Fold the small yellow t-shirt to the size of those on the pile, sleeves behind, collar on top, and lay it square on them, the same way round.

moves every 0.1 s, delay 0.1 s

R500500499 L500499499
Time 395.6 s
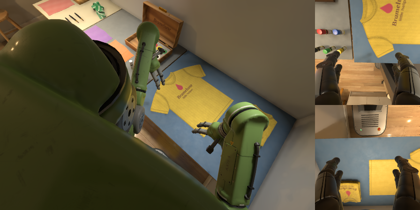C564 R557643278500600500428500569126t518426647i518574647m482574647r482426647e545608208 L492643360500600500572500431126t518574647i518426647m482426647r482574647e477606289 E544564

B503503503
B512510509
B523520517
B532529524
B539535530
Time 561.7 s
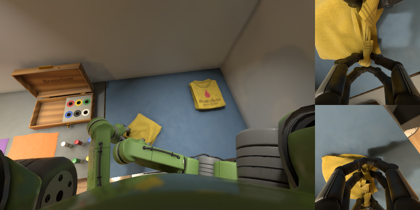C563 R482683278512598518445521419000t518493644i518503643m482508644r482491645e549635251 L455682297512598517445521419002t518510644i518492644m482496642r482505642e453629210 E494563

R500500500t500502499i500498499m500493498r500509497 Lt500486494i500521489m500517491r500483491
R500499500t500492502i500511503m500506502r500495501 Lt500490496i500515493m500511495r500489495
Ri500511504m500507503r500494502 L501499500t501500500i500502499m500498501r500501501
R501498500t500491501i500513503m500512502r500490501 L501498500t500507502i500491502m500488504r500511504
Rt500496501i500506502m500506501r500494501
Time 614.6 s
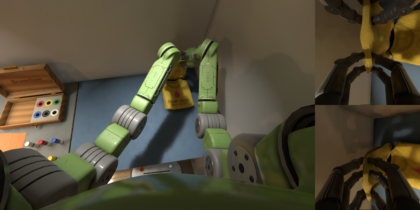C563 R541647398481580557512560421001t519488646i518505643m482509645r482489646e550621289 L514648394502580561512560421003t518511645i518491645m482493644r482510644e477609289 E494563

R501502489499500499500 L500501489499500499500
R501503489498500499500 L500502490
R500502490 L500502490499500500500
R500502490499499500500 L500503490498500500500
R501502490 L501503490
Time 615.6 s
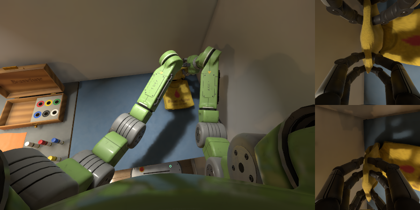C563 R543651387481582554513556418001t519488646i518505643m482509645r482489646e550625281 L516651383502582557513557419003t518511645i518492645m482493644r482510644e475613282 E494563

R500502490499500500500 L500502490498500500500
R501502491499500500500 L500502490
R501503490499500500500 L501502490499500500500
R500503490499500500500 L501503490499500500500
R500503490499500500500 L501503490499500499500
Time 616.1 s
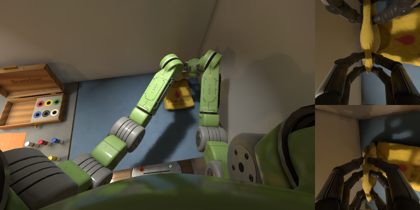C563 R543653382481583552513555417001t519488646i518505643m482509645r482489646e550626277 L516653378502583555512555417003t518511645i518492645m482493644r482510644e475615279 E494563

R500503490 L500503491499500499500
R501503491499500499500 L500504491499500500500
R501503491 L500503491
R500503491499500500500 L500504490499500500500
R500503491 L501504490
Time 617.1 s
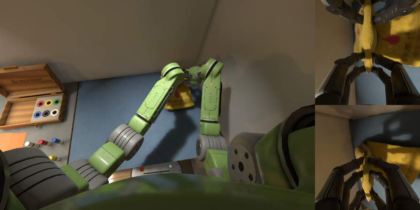C563 R545658373482585549514552416001t519488646i518505643m482509645r482489646e550628270 L518658369502585553513552416003t518511645i518492645m482493644r482510644e473618274 E494563

R500502494 L500502494
hold
L500500499499500500500
Le501507502
L499499499
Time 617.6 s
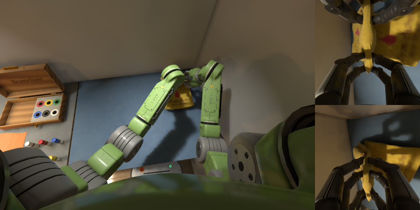C563 R545659372481585548513551415001t519488646i518505643m482509645r482489646e550629268 L518659368503586552513551415003t518511645i518492645m482493644r482510644e473618272 E494563

hold
R499499499
Le500505500
hold
hold
hold
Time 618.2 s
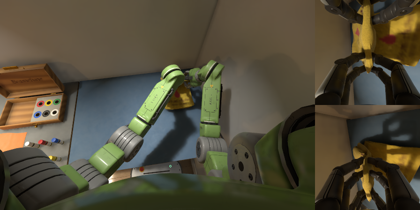C563 R545659372481585548513551415001t519488646i518505643m482509645r482489646e550629268 L518659367503586552513551415003t518511645i518492645m482493644r482510644e473620273 E494563

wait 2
R499499498
R500501496 L500501496
R500503493500500499500 L500503493
R500504492 L500504492
R500504492499500500500 L501504492
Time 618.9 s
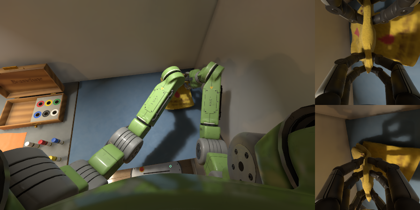C563 R545660370482586548514551415001t519488646i518505643m482509645r482489646e550629266 L518660366503586552513551415003t518511645i518492645m482493644r482510644e473620272 E494563

R500504492 L501504492499500500500
R500503492 L500504492
R501504492499500499500 L500504492
R501504492 L500504492499499499500
R500503492 L501504492
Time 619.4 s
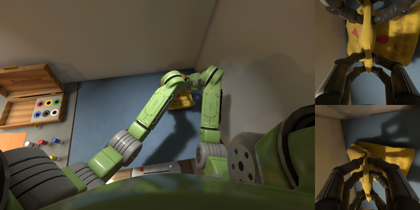C563 R546663366482587547514549414001t519488646i518505643m482509645r482489646e550630263 L519662362503586551513550414003t518511645i518492645m482493644r482510644e472622269 E494563

R500504492499501500500 L501504492499500500500
R500504492 L500504492
R500503493 L500504492
R500502495 L500502495
hold
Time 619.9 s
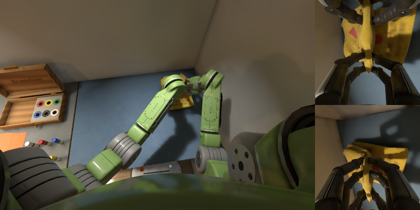C563 R546665363483587546513549414001t519488646i518505643m482509645r482489646e550630260 L520665358503587550513549414003t518511645i518492645m482493644r482510644e471623267 E494563

hold
hold
R500501496 L499502496499500500500
R500503493499500500500 L500503493
R500504492 L500504492499500499500
R501504492499499500500 L500504492498499499500
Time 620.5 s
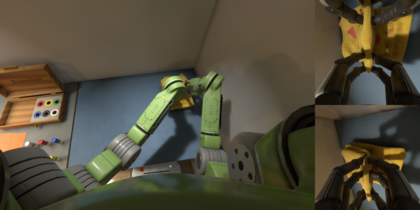C563 R547666361483587545513548413001t519488646i518505643m482510645r482489646e549631258 L520666357503587549513548413003t518511645i518492644m482493644r482510644e471623266 E494563

R501504492 L500504492
R501504493499500500500 L501504493499500500500
R500504493 L501504493499500500500
R500504493499500499500 L500504492499500500500
R500504492 L500504492499500499500
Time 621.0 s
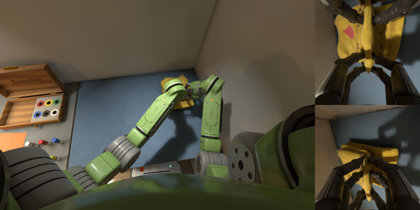C563 R547669357483588544513546412001t519488646i518505643m482510645r482489646e549631255 L520669353503588547514546412003t518511645i518492644m482493644r482510644e470624265 E494563

R500504492499500500500 L500504492499500499500
R500504492 L500504493499500500500
R500504493499500500500 L500504493499500500500
R501504493 L500505492
R501504492499500500500 L501505492
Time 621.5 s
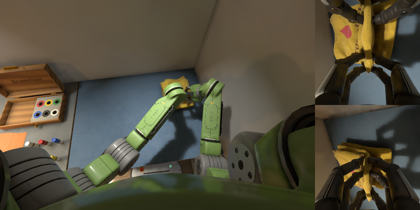C563 R548672354483589542513545412001t519488646i518505643m482510645r482489646e549632252 L521672349504589545514544411003t518511645i518492644m482493644r482510644e469625263 E494563

R500505492 L501504493499500500500
R500504493 L500504493
R500502496
hold
hold
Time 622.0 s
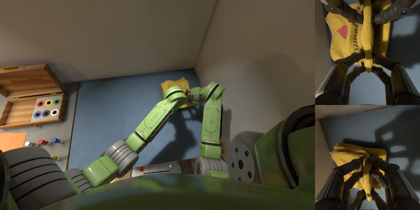C563 R548674351483589542513544411001t519488646i518505643m482510645r482489646e548632250 L521674347504590544514544411003t518511645i518492644m482493644r482510644e468626261 E494563

hold
R499502499 L500502499
R499504499 L500505499
R500505499499500499500 L499506499
R500505499t500511496m500485493 L499505499r500469481
Rt500508497i500494497m500489495r500512495 L499503499t501483492i500524487m500523488r500476488
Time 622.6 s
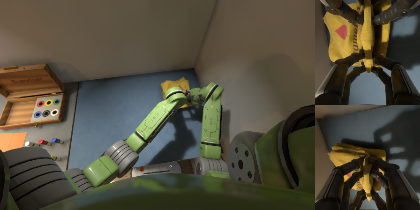C563 R548676351483590541514543411001t519488646i518505643m482510645r482489646e548632250 L521676347504590544513544411003t518511645i518492644m482493644r482510644e468626261 E494563

Rt500501499i500504501m500499499r500502499 Lt501496498i500506497m500505497r500493497
Rt500496501i500510503m500506501r500495501 L500499499t501504501i500493502m500492502r500505502
R499498499t500495501i500511503m500506501r500494501 Lt500505501i500491502m500490502r500506502
Rt500495501i500510503m500506501r500495501 L500499499t500505501i500491502m500490502r500507502
R500499499i500505501m500504500r500496500 L499499499t500505501i500492501m500491501r500506501
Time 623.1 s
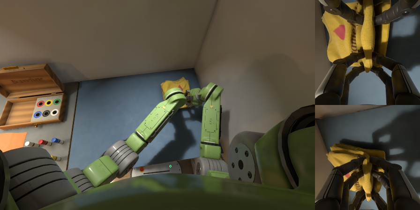C563 R548676351484590541514543411012t519485646i518513646m482515646r482485646e548632250 L522676347504590544514543411012t519515646i518487646m482488645r482513646e468626261 E494563

Rt500497500i500503500m500503500r500497500 Lm500495501
R499499498 L499499499t500502500i500498500m500498500
hold
Rt500498500i500503500m500502500r500498500 Lt500502500i500498500m500498500r500503500
R500498499t500497500i500503500m500502500r500497500 L500499498
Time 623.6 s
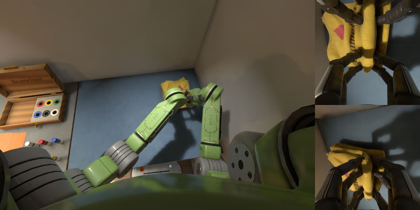C563 R548676350484590541514543411022t519481647i518518647m482519647r482481647e548632249 L521676346504590544514543411023t518519647i518480647m482481646r482519647e468626261 E494563

Rm500502500 L500498498
Li500499500
Rt500498500i500502500m500503500r500498500 Lt500503500i500498500m500497500r500502500
Rt500498500i500503500r500497500 Li500498500r500502500
Rr500498500 L499499499i500498500r500502500
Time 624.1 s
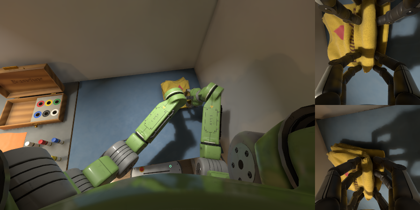C563 R549676350484590541514543411028t519478647i518522647m482522647r482478647e548632249 L522676346504590544514543411027t518522647i518478647m482479646r482522647e468626261 E494563

hold
R499499498t500498500i500502500m500502500r500498500 Lt500502500i500497500m500497500r500503500
R499498498t500497500i500503500m500503500r500497500 Lt500503500i500497500r500503500
L499499498
Lt500501500
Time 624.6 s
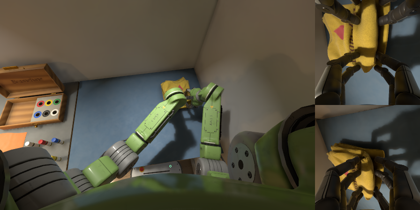C563 R548675350484590541514543411035t519474647i518526647m482525647r482475647e548632249 L522676346504590544514543411035t518526647i518475647m482474646r482526647e468626261 E494563

Rt500498500i500502500m500502500r500498500 Lt500502500i500497500m500497500r500502500
R500499499t500497500i500502500m500503500r500497500 Lt500502500i500497500r500503500
Ri500502500 L500499499t500502500
hold
hold
L499499499
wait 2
R499499496 L500499497
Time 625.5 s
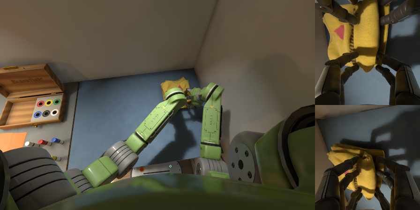C563 R549675350484590541514543411042t519471647i518529647m482529647r482471647e548632249 L522675346504590544514543411041t518529647i518471647m482471647r482529647e468626261 E494563

R500499494 L500499495
R500499494 L500500494
R500499494 L500500494500500499500
R500499495 L500499495
R500500495 L500499495
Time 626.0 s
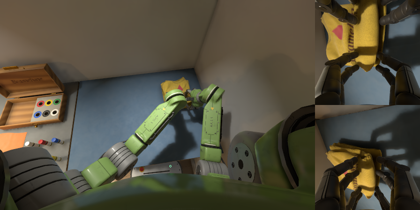C563 R549675348484590541514543411042t519471647i518529647m482529647r482471647e548632247 L522676344504590544514543411041t518529647i518471647m482471647r482529647e467626259 E494563

R500500494 L501499494
R500500494 L501500494
R500499494 L500500495499500500500
R500499494 L500499495
R500500494 L500499494
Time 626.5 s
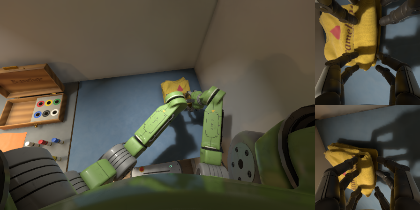C563 R549675345484590541514543411042t519471647i518529647m482529647r482471647e548632245 L522676341504590544514543411041t518529647i518471647m482471647r482529647e467626258 E494563

R500500494 L500500494
R500500494499500500500 L500500494
R500499495 L500500494
hold
hold
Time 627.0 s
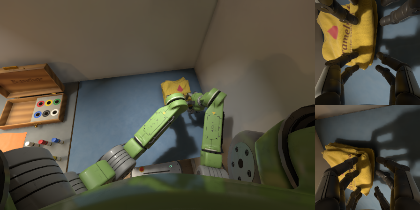C563 R550676343483590540514542410042t519471647i518529647m482529647r482471647e547631243 L523676339504590543514542410041t518529647i518471647m482471647r482529647e466627257 E494563

hold
R500499497 L500499498
R500499495 L500498496
R500498495 L500497495
R500496494 L500495494
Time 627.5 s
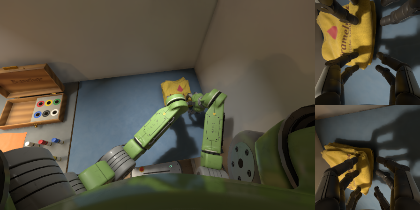C563 R550676341483590540514542410042t519471647i518529647m482529647r482471647e547631242 L523675338504590543514542410041t518529647i518471647m482471647r482529647e466627256 E494563

R500491494 L500491493499500500500
R501485493499500500500 L501486493498500500500
R501481492497500500500 L501481493498500500500e502497501
R500480492t500498500i500503500m500502500r500498500 L501479492498500500500t500503500i500497500m500497500r500502500e502498501
R500483492498500499500 L500483492497500500500
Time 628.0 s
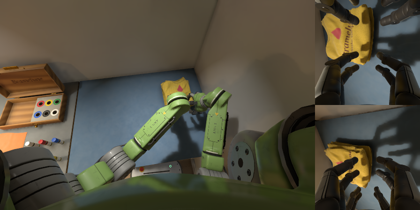C563 R550669338483591538514540410042t519471647i518529647m482529647r482471647e547630241 L523669334504591541514540410041t518529647i518471647m482471647r482529647e466626256 E494563

R500488492t500498500r500498500 L499486492497500501500m500498500
R500490492499500498500t500496500i500504500m500504500r500496500e500500499 L496488491t500503500i500496500m500496500r500504500
R500490492499501498500t500498500i500502500m500503500r500497500e500502499 L495489491498499501500i500498500m500498500r500503500
R498491491498501498500t500495500i500505500m500506500r500494500e500501499 L492490491497499501500t500505500i500495500m500495500r500506500
R498491492r500496500e500501499 L491490491497499501500m500496500r500504500
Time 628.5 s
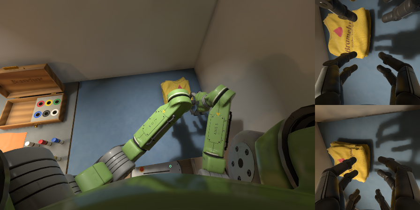C563 R551662334486592536514538409051t519467647i518533647m482533647r482467647e547629239 L522661330503593537514536408050t518533647i518467647m482467647r482533647e466624255 E494563

R499495495 L493494494
L497498497500500501500
L500499499
hold
R499497497500500499500t500497500i500503500m500503500r500497500 L496497497499500500500t500503500i500497500m500497500r500503500
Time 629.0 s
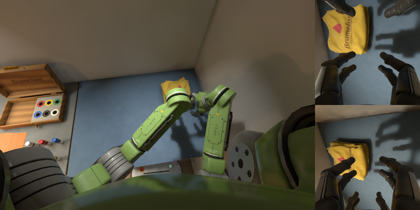C563 R551661332487593535514537408057t519464647i518536647m482537647r482464647e547629239 L520660328502593536514535407057t518537647i518464647m482464647r482536647e465623255 E494563

R498494493499500499500t500499500i500501500m500500499r500499500 L490494492498500501500t500501500i500499500m500499500r500501500
R497493491499500499500t500495500i500505500m500505500r500494500 L485492489498499501500t500505500i500494500m500495500r500505500
R498493491499501498500t500499500i500501500m500501500r500499500 L482491488498499501500t500501500i500499500m500499500r500501500
R500499499500500500500t500494500i500506500m500506500r500494500 L499499499500500500500t500506500i500494500m500494500r500506500
R500499500t500495500i500505500m500505500r500495500 Li500495500m500495500r500505500
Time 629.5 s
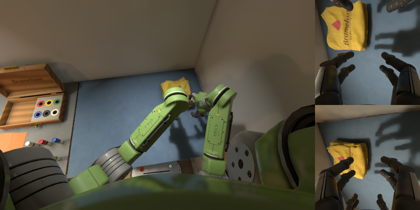C563 R550659331488593535514536408064t519460647i518539647m482540647r482460647e547629238 L517658326501594534514534407064t518540647i518460647m482460647r482539647e464623254 E494563

Ri500505500 Lm500495500r500505500
L500500499t500502500
hold
R498499499t500501500i500500499m500499500r500501500 L498499499t500499500i500501500m500501500r500500499
R495499499i500499500 L491498498t500499500i500501500m500501500r500499500
R492498500 L485498497
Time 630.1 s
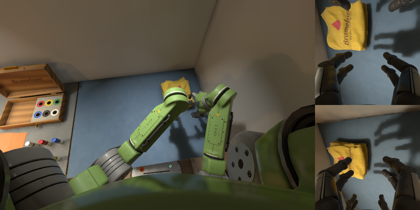C563 R550659331488593535514536408073t519455647i518544647m482544647r482456647e547628238 L517658326501594534514534407073t518545647i518456647m482456647r482544647e464623254 E494563

R500499499500500500500 L500499499
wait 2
R499500499
hold
R497500501 L497499499
R491502510 L487498498
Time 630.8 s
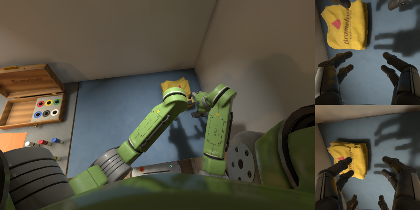C563 R550659331488593535514536408072t519456647i518543647m482544647r482456647e547629238 L516658326501594534514534407072t518544647i518456647m482456647r482543647e463623253 E494563

R484504518 L477497496
R480503517 L472497495r500501500
R482501512 L473497495
R489499505 L483498496
hold
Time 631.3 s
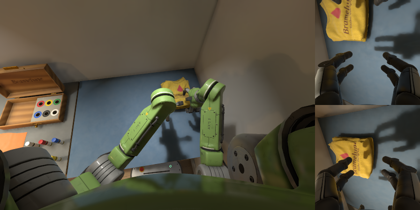C563 R543661338488593534514536408072t519456647i518543647m482544647r482456647e549630245 L505656324502594534514534407072t518544647i518456647m482456647r482544647e457623248 E494563

R500499499 L500499499
hold
hold
hold
R491495497t500497500i500504500m500504500r500496500 L489497498t500504500i500497500m500496500r500503500
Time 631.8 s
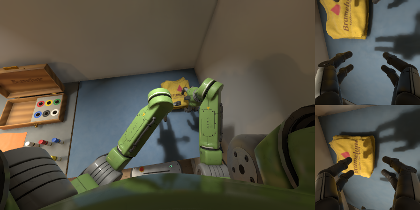C563 R542661339488593535514536408072t519456647i518543647m482544647r482456647e548630245 L504656324501594534514534407072t518544647i518456647m482456647r482544647e456623247 E494563

R482492494i500503500m500503500r500497500 L479494497t500503500m500497500
R479490493t500494500i500507500m500507500r500493500 L476493497501500500500t500506500i500493500m500493500r500506500
R479490494t500498500i500503500m500502500r500498500 L476493496t500502500i500497500m500497500r500503500
R480490494500500501500t500493500i500507500m500507500r500493500 L477492497t500507500i500493500m500493500r500507500
R480491494t500498500i500502500m500502500r500498500 L477493497501499501500t500502500i500498500m500498500r500502500
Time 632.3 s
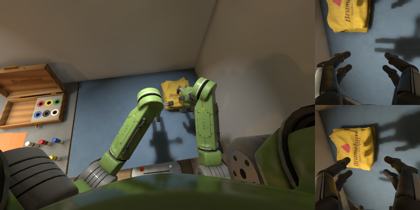C563 R534657337488593535514536408082t519451647i518549647m482549647r482451647e550629245 L495654323502594535513534407082t518549647i518451647m482451647r482549647e452623243 E494563

R480491495t500493500i500507500m500508500r500492500 L477493497t500507500i500493500m500493500r500507500
R480491495t500499500i500502500m500502500r500498500 L477493497t500501500i500498500m500499500r500501500
R480491494501499501500t500494500i500507500m500507500r500493500 L477493497t500506500i500493500m500494500r500507500
R480490494t500499500i500501500m500501500r500499500 L476493497501500501500t500501500i500499500m500499500r500501500
R480490494t500493500i500506500m500506500r500494500 L477493497t500506500i500494500m500493500r500507500
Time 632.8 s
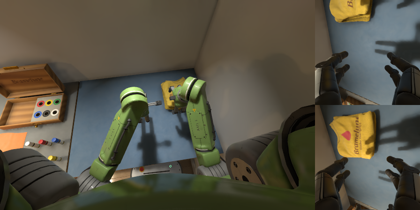C563 R523652334487593535514537408093t519446647i518554647m482555647r482445647e550628246 L482650322501593536514535407093t518554647i518446647m482446647r482554647e449622237 E494563

R479491494t500498500i500501500m500501500r500499500 L477493497t500501500i500499500m500498500r500501500e499501492
R479491494500500501500t500493500i500507500m500507500r500493500 L477493497t500507500i500493500m500493500r500507500e500501492
R480490494t500499500i500502500m500502500r500498500 L477493498501499501500t500502500i500498500m500499500r500502500e500501493
R481491495t500494499i500507499m500507499r500493499 L477494498t500507500i500493500m500493500r500507500
R480491495t500499499i500502499m500502499r500498499 L477494497t500501499i500498499m500498499r500502499
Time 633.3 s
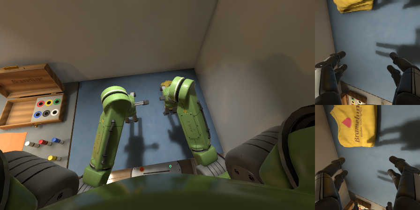C563 R511647331487592536514537408107t519439647i518561647m482561647r482439647e550627249 L469646321500593537514537408106t518561647i518439647m482439647r482561647e448622232 E494563

R480490494t500493500i500507500m500507500r500493500 L477493497t500506499i500493499m500493499r500507499
R482491494t500489500i500511500m500511500r500489500 L479493497t500508500i500490499m500490499r500510499
R489495496500499501500 L487495498i500490500m500490500r500510500
R496498499 Lt500505500
Rm500501500r500499500 Lt500503500
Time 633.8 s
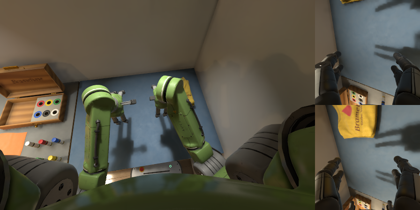C563 R502643329486592536514538408126t519427647i518573647m482573647r482427647e548626253 L458642320500593537514537408126t518571647i518428646m482428646r482572646e449621229 E494563

hold
hold
L500500499501500500500
R501499499
hold
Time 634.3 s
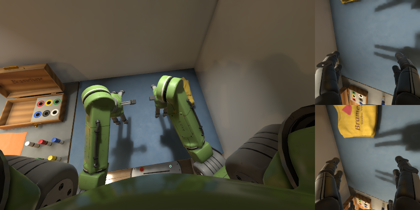C563 R502643329486592536514538408126t519426646i518574647m482574647r482426647e547626253 L458643320500593538514537408126t518574647i518426647m482426646r482574647e449621229 E494563

hold
hold
hold
hold
hold
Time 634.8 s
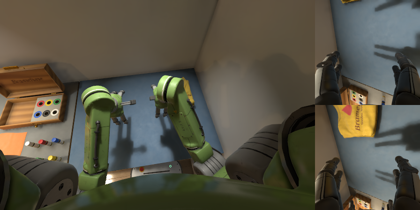C563 R502642329486592536514538408126t519426646i518574647m482574647r482426647e547626253 L458643320500593538514538408126t518574647i518426647m482426646r482574647e449621229 E494563

hold
hold
hold
hold
hold
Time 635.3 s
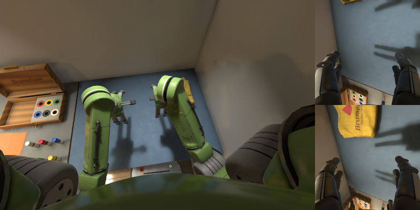C563 R502642329486592536514538408126t519426646i518574647m482574647r482426647e548626253 L458643320500593538514538408126t518574647i518426647m482426646r482574647e449621229 E494563

done
